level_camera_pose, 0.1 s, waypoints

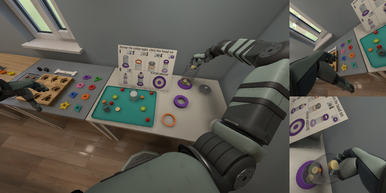R 346 428 572, -1 100 0, -46 -1 89, 24, tips 12 20 104, 20 58 105, 5 57 105, -8 35 50. L -402 312 215, 0 100 0, 34 0 -94, 81, tips 13 10 103, 18 -89 104, 3 -89 105, -11 -90 102. Base. Head -20 54. Camera 611, 0 81 59, 100 0 0
R586607393499600500454499589024t500500500i500500500m500500500r500500500 L399578304500600500534500406081t500500500i500500500m500500500r500500500 B500500500 E500500

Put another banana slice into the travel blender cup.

R586606393499600500453500588023r500499501 E501499
